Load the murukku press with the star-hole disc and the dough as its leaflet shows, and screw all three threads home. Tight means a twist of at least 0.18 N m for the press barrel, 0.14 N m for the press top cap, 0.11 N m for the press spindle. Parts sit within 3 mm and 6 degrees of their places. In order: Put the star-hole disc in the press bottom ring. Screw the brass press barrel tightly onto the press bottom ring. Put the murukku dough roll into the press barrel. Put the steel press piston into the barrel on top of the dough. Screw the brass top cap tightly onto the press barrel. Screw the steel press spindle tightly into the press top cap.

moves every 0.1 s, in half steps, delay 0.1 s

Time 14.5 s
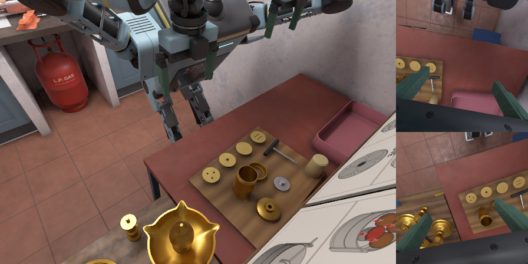C548 R493582358500600500580500559110e421538380 L566580431501600501581499559110e620561472

hold
B500499496
B500497485
B500494471
B501491457
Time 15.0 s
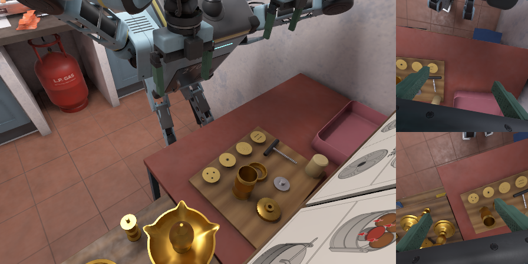C548 R489581358500600500582500557110e419538381 L564580429500600501582499557110e619561469

B501489445
B501487436
B500486431
B500486428
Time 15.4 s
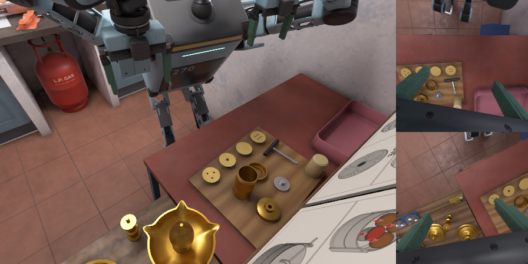C548 R463582356500600500591500542110e400538391 L549580413501600501591499542110e612561446

B500486429
B501486433
B501488440
B501490449
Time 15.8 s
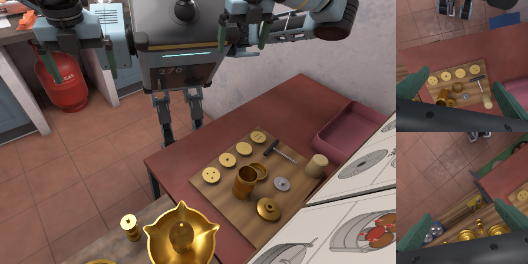C548 R432582361500600500598500522110e377538409 L528580399501600501598499521110e596561417

B500492461
B500495475
B500498489
hold
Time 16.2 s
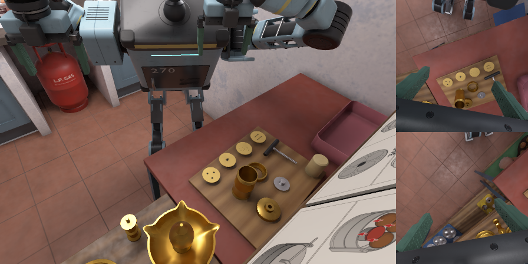C548 R417582366500600500599500511110e366538421 L516580394501600500599499511110e584561402

hold
hold
hold
L504524483500504500460e514504507
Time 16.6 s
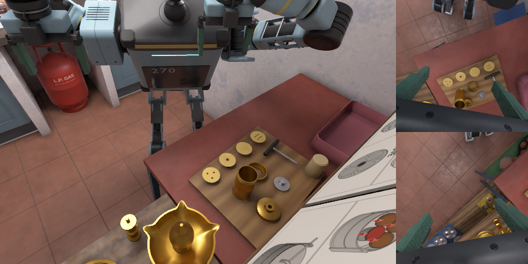C548 R417582366500600500599500511110e365538421 L517580394501600500599499511110e584561402

L512550464500508503500e527506517
L521570447500512503500e530522511
L522584435498514501500e527532504
L522592433499516498500e522536498
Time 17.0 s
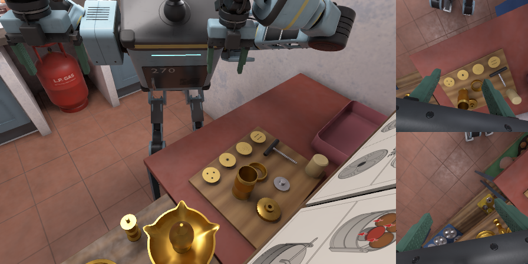C548 R417582366500600500599500511110e365538421 L519592385500600501600500504070e588563403

L524592431499516498500e518548490
L524592431498516501500e514558486
L524594431498514501500e510556487
L522598435499514498500e508556488
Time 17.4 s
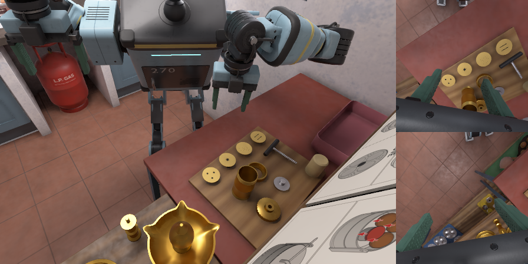C548 R417582366500600500599500511110e365538421 L524612370500600500600500492070e592574401

L518602446499512498500e507556489
L513606459498510501500e505552491
L510604471498506501500
L506584485
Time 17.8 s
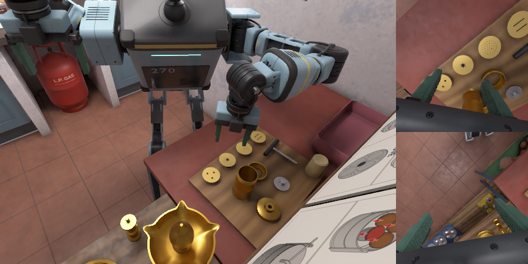C548 R417581366500600500599500511110e365538421 L527635359500600501599500483070e593586399

L502558493
L500530497
L500510500
hold
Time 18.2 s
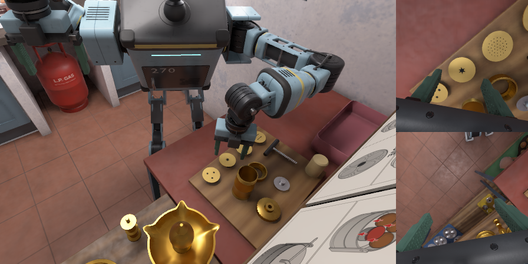C548 R417582366500600500599500511110e365538421 L528646358500600500599500483070e594593398

hold
L500518503
L498536504
L498538504
L498530501
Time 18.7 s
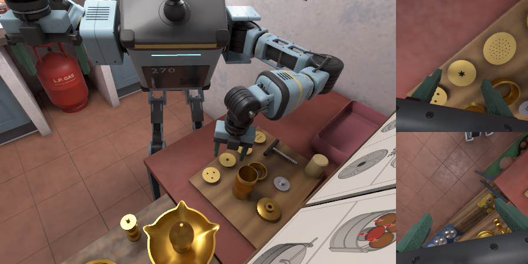C548 R417582366500600500599500511110e365538421 L528650358500600500599500483070e594595399

L500518500
hold
hold
hold
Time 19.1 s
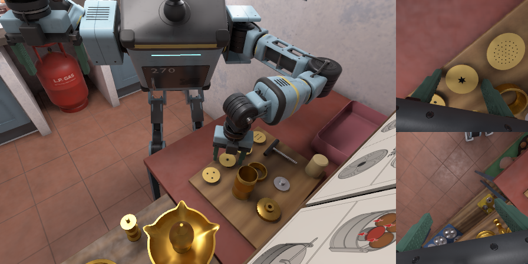C548 R417582366500600500599500511110e365538421 L528654359500600500599500483070e594597398

L500498500500502500480
hold
hold
hold
hold
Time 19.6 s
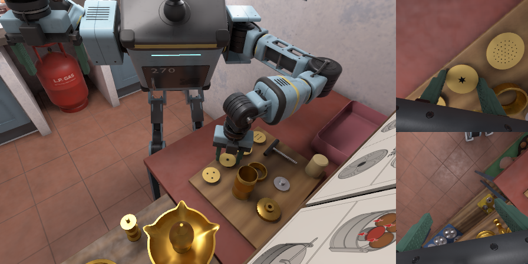C548 R417582366500600500599500511110e365538421 L528654359500600500598500482054e594597398

L500500500500500500495
L503490497500502500500
L512470495500506500500
L533458486499516498500e513472513
L559462474499532498500
L574468467500540500500
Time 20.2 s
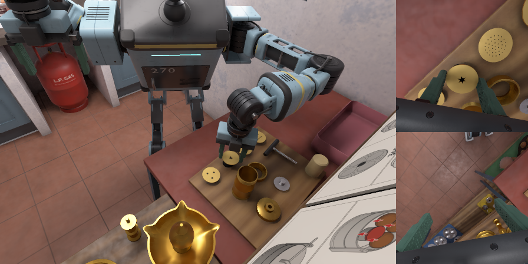C548 R417582366500600500599500511110e365538421 L531649357500600500597500476054e596594400

L577472465500542500500
L565476469499536498500
L549480478499528498500
L528488487499516498500
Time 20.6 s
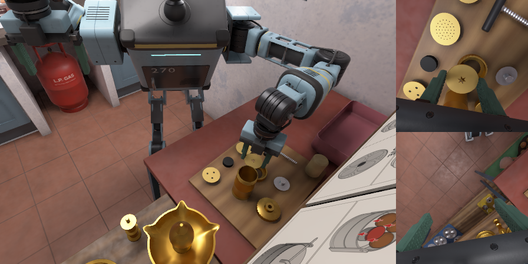C548 R417582366500600500599500511110e365538421 L545643350499600500587500451054e601592405

L512496495500506500500
hold
L500500500
hold
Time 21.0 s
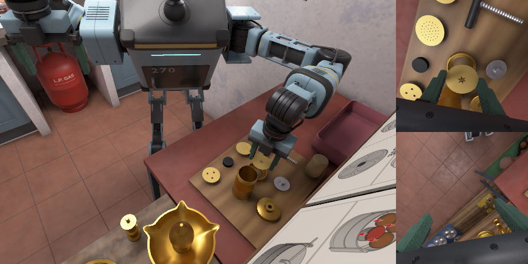C548 R417582366500600500599500511110e365538421 L550641348500600500582500442054e602592406

L498514501
L497536503
L498548504
L500548503e500512500
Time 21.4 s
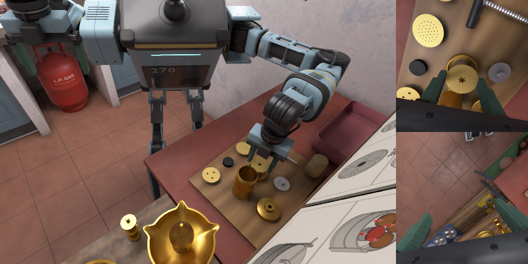C548 R417582366500600500599500511110e365538421 L550646348500600500582500442054e602594406

L500534500e499506498
L500514500
L500504500
hold
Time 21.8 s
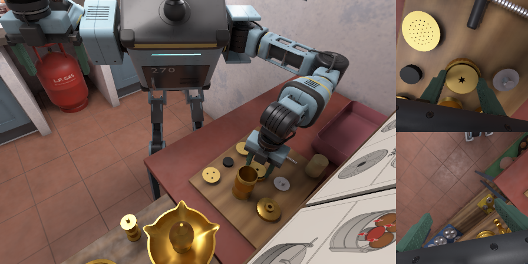C548 R417582366500600500599500511110e365538421 L550652348500600500582500442054e602596406

hold
L500500500500500500522
hold
hold
hold
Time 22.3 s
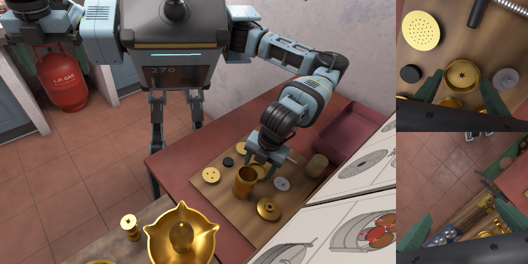C548 R417582366500600500599500511110e365538421 L550652348500600500582500442073e602596406

hold
hold
L500472500
L500440500500498500500
L496416495500486500500
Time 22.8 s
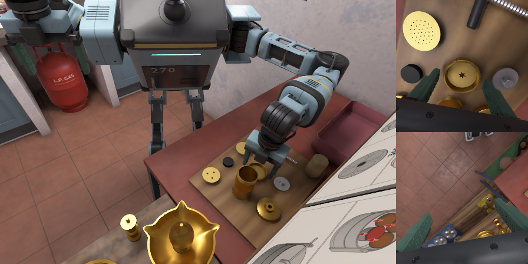C548 R417582366500600500599500511110e365538421 L550650348500600500582500442076e602595406

L492408491502470499500
Re500502500 L486420483500448500500e479458484
L481444477501426502500e473464480
L480468472501414502500e471476477
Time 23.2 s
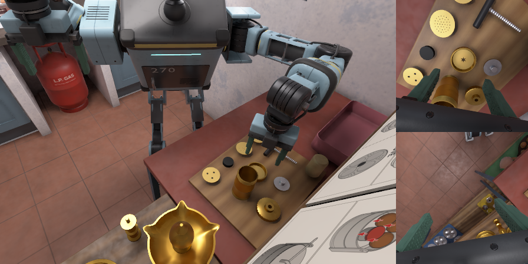C548 R417582366500600500599500511110e365538421 L548631346500600499593500463076e599587404

L479484471500410500500e471484477
L479490471500408500500e471490477
L479490471501406502500e469486479
L479490471501406502500
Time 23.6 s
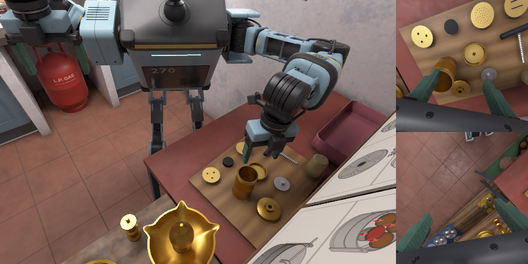C548 R417582366500600500599500511110e365538421 L543626340500600500596500529076e592583399

L480488470500408500500
L479490471500410500500
L481494474500416500500
L486508480498440501500
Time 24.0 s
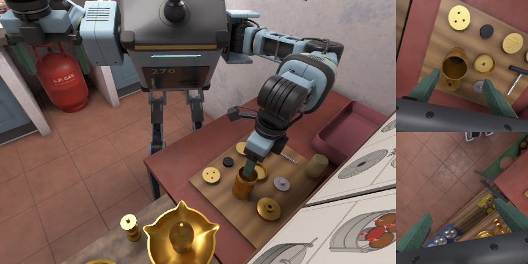C548 R417581366500600500599500511110e366539421 L539624334500600500554499584076e585581394

L493522488498466501500
L499520496500486500500
hold
hold
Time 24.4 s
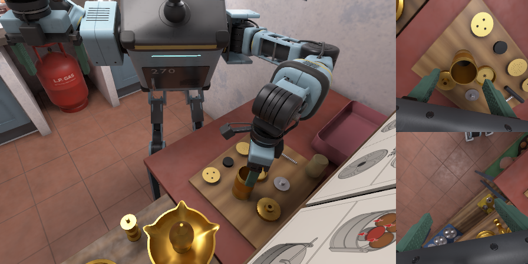C548 R417582366500600500599500511110e366539421 L537627331500600500525500597076e582582392

L497524505e505502503
Re500496500 L495548507
L498552504
L498540501
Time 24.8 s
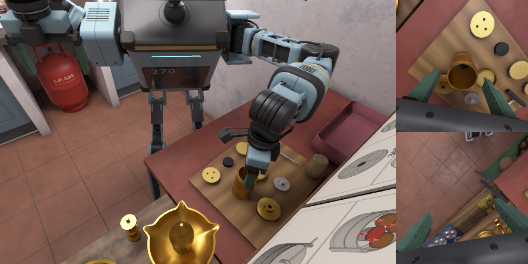C548 R417582366500600500599500511110e366539421 L536632332500600500526500597076e583583393

L500526500
L500506500
hold
hold
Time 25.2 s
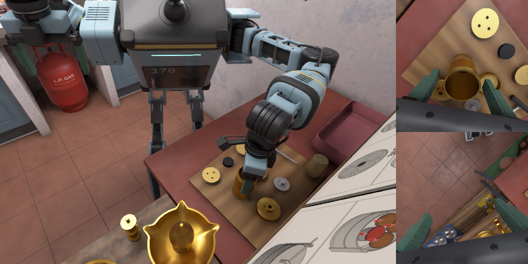C548 R417582366500600500599500511110e365538421 L536638332500600500526500597076e584585393

L500500500500500500470
hold
hold
hold
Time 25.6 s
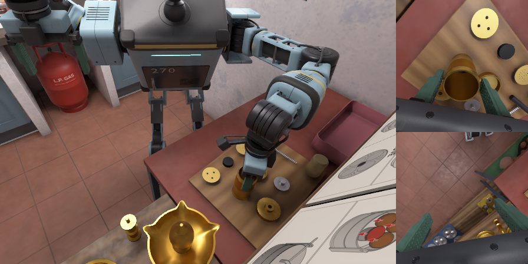C548 R417582366500600500599500511110e365538421 L536638332500600500526500597056e584585393

L500496500
L501472502500498500500
L505448506500492500500
L520452528498468501500
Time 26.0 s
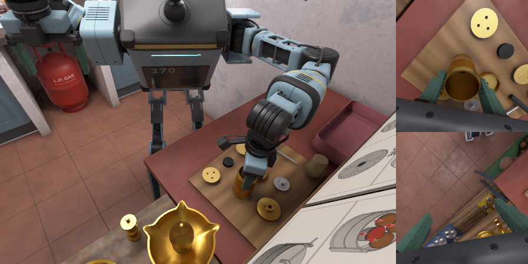C548 R417582366500600500599500511110e365538421 L536636332500600500525500597056e584585393

L539472551500444500500
L550486560501436502500
L548492559501436502500
L537496548500450500500
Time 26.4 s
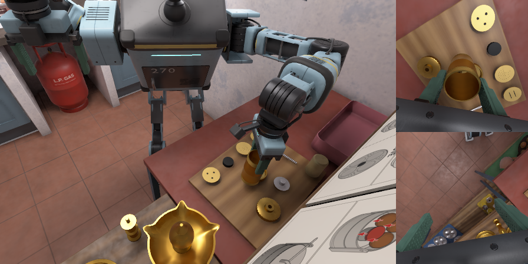C548 R417582366500600500599500511110e365538421 L544629341500600500490500600056e593582400

L524496532500466500500
L511496517501482502500
hold
hold
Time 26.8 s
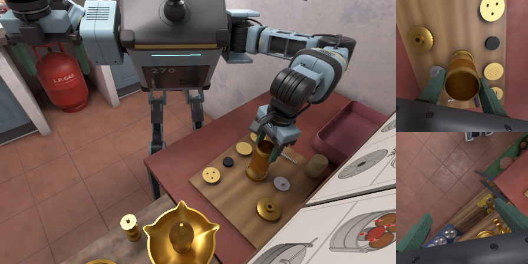C548 R417582366500600500599500511110e365538421 L550629348500600500463500593056e601582406

hold
L502514499
L502530499e503508500
L503534500e503510500
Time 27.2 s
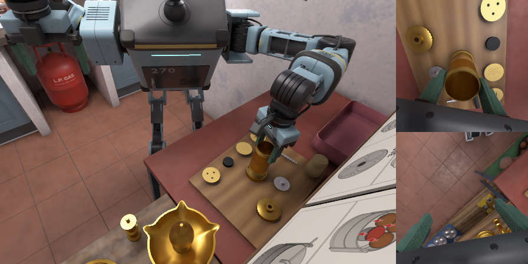C548 R417582366500600500599500511110e365538421 L550631348500600500463500593056e601583406

L502526499499506498500e502510499
L498516501500548497500e500506500
L500506500499592498500e500502500
L500506500499612498500
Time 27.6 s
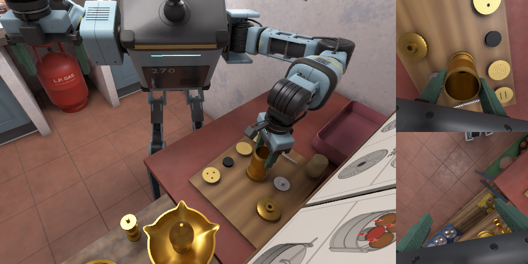C548 R417582366500600501599500511110e365538421 L550635348500600500487500599056e601584406

L500508500499614498500
L498508501499616498500e503510500
L498508501497616500500e504508502
L498508501500616500500e504510502
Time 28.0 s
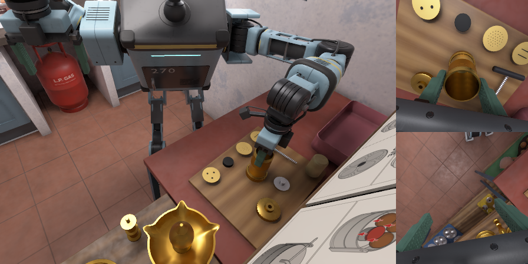C548 R417581366500600500599500511110e366538421 L550635348501600500567500574056e601586406

L501508502500616500500e503510500
L501508502500618500500e504508502
L501508502500616500500e504506502
L501508502499616498500e501510502
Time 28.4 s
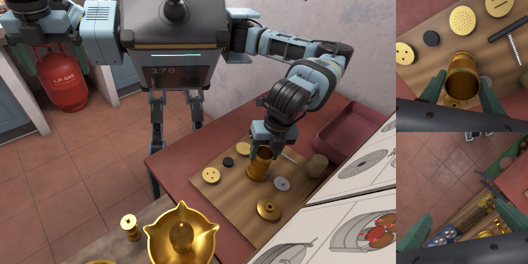C548 R417582366500600500599500511110e365538421 L550635348500600500600500495056e601587406

L503508503499616498500e503508500
L503506503500616497500e501508502
L503506503500616497500
L504506502500616497500e499504498
